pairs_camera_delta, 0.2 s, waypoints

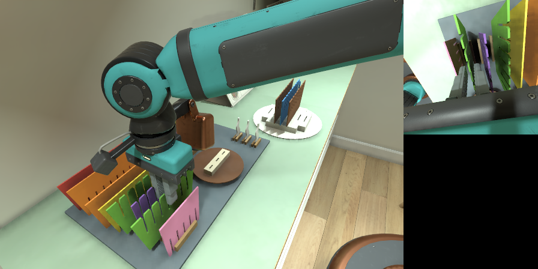R -65 111 449, 6 82 57, -83 -28 48, 14. Camera 462, -5 -82 -57

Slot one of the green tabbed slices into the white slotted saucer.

position x=+0 y=+4 z=+3 rotation rx=+0.0 ry=+0.0 rz=+0.1
